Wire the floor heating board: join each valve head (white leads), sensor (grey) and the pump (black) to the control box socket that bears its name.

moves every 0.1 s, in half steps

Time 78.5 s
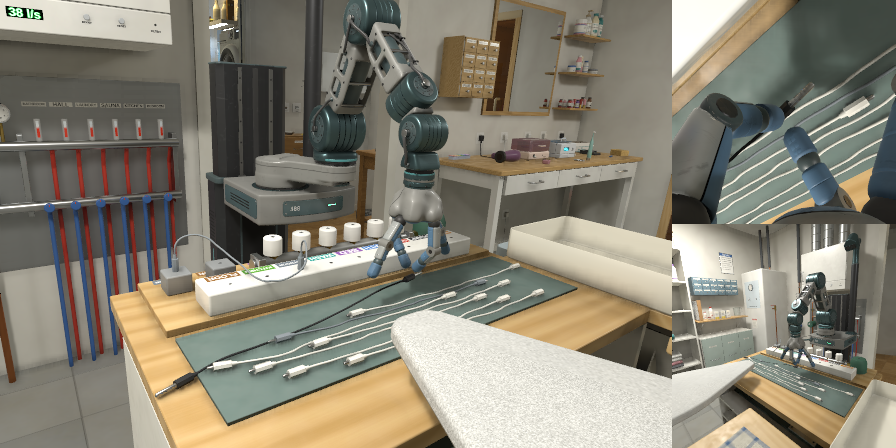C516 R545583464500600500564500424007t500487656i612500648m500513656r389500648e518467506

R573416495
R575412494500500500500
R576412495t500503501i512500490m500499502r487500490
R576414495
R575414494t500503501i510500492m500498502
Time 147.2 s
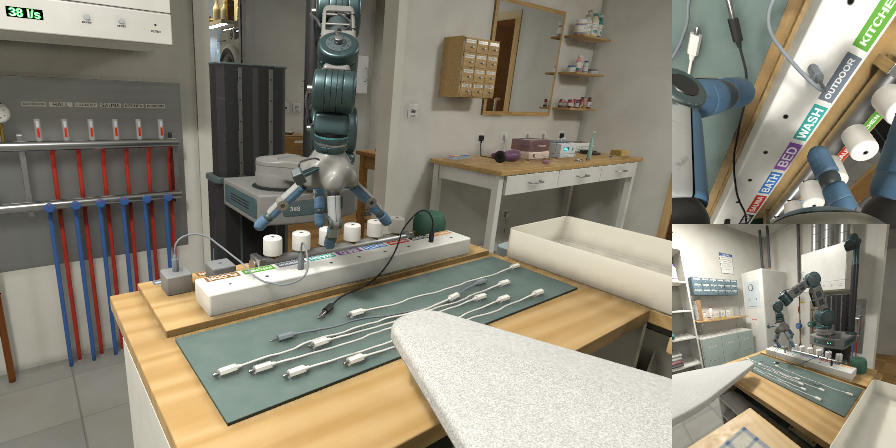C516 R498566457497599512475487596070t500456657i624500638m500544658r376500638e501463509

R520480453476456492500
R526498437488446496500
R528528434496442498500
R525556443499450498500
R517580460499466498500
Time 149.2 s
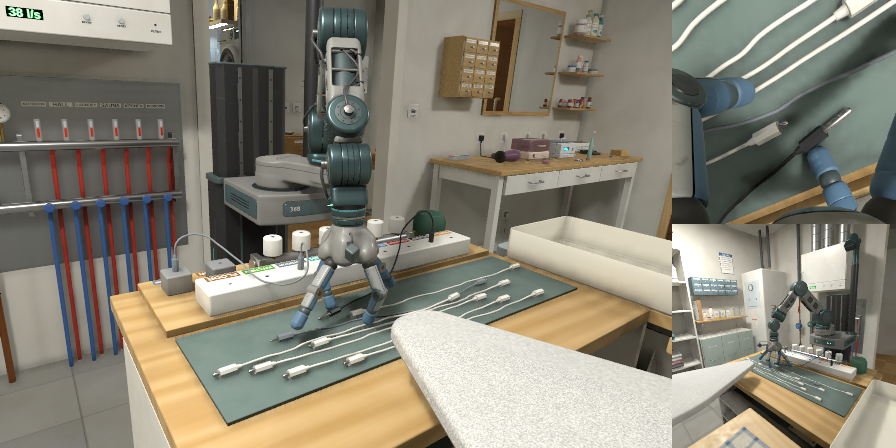C516 R510598434505600495428507569070t500456657i624500638m500545658r376500638e503477483

R514500486
R513500487
hold
R502494499
R497480502
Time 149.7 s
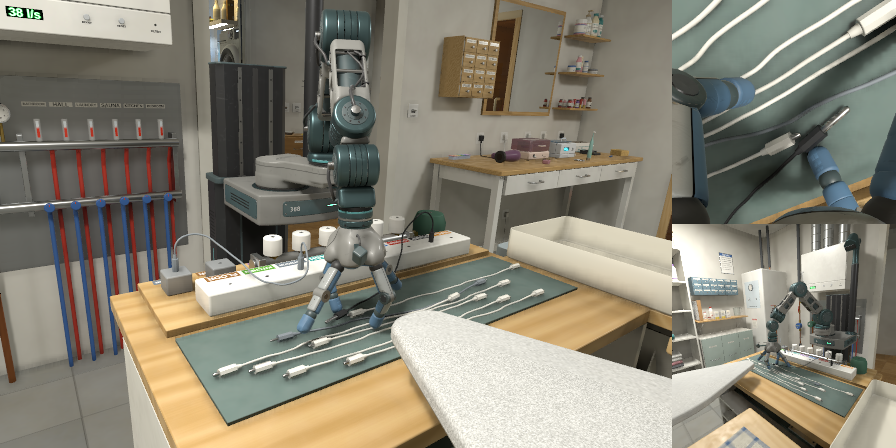C516 R513597432505600495428507569071t500456657i624500638m500545658r376500638e504478482

R494472506
hold
hold
hold
hold
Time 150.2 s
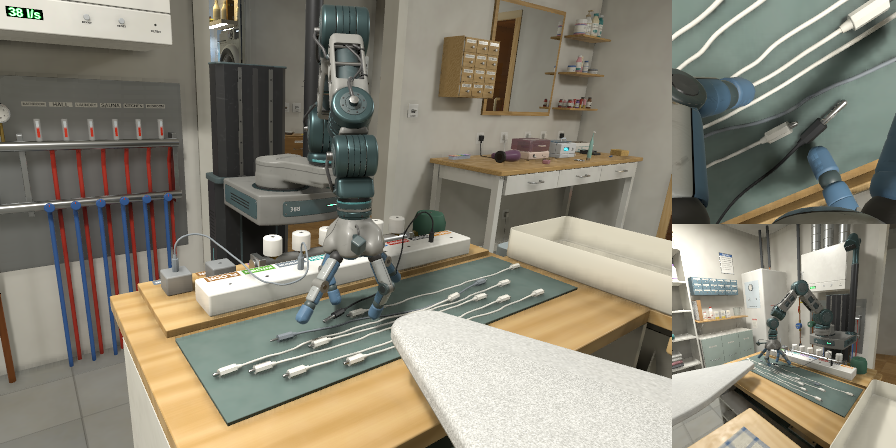C516 R512594432505600495428507569071t500456657i624500638m500545658r376500638e503476484

R486476512505492504500t500503500m500496500
R474462522508484509500t500512500m500488500
R477488520508484509500m500488500
R488522511t500512500m500487500
R495526503502496503500t500512500m500487500
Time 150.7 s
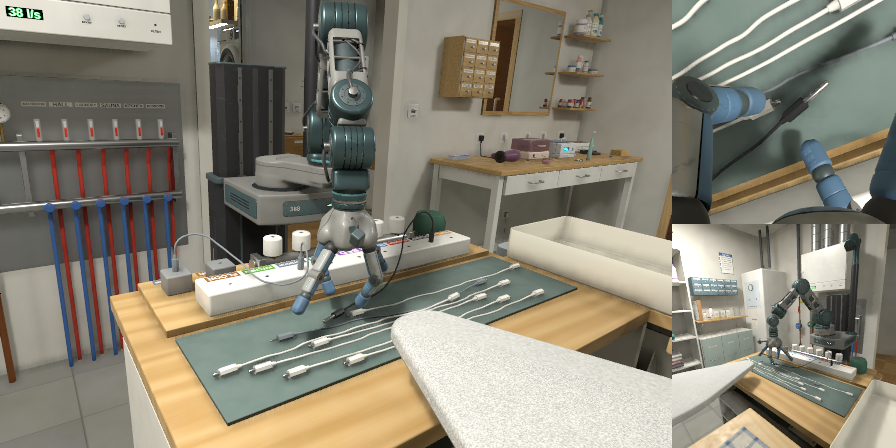C516 R508592436501600500422501562046t500468657i624500638m500532658r376500638e503474486

Rt500512500m500487500
Rt500503499i499500501m500494498r500500501
Rt500511495i495500504m500482492r502500502
Rt500504498i499500501m500493497r501500501
Rt500512495i496500503m500483492r505500504
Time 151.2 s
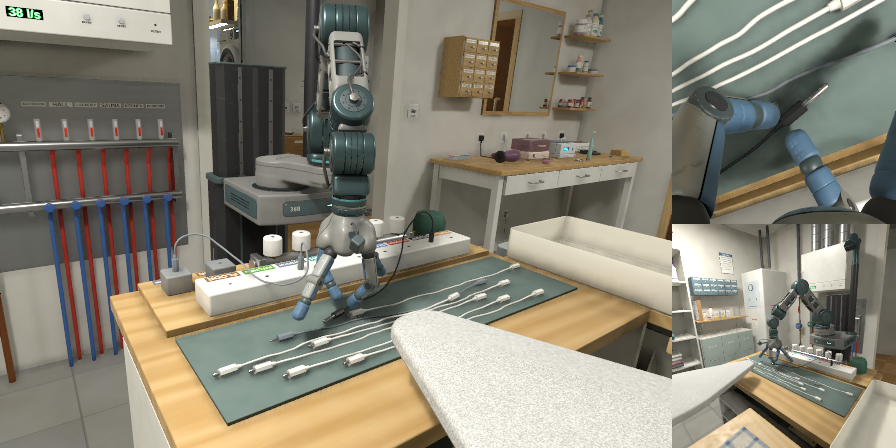C516 R508593436500600500421500562012t500483654i621500640m500513653r377500639e503475485

Rt500516491i493500505m500477485r507500506
Rt500496504i503500498m500508505r498500498
Rt500496503i502500498m500504503r498500499
Rt500490505i506500495m500514508r495500495
Rt500495502
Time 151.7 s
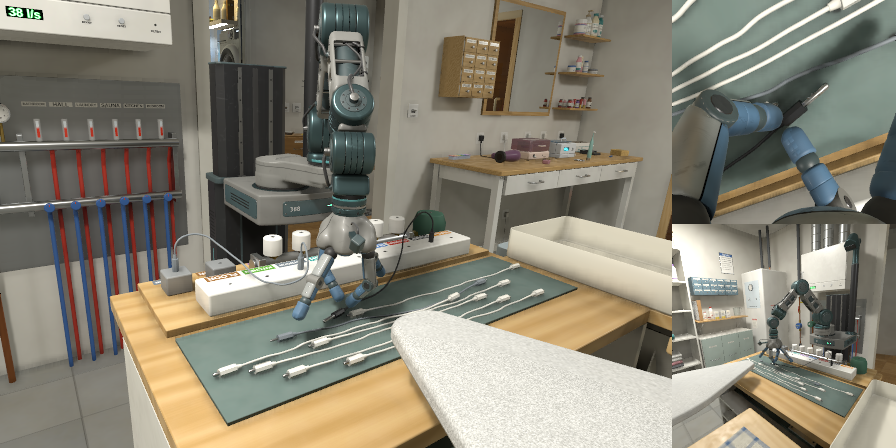C516 R508593436500600500421500562009t500484655i622500640m500512654r378500640e503475485

hold
hold
R488510508
R479518516500502500500m500501500
R482518512
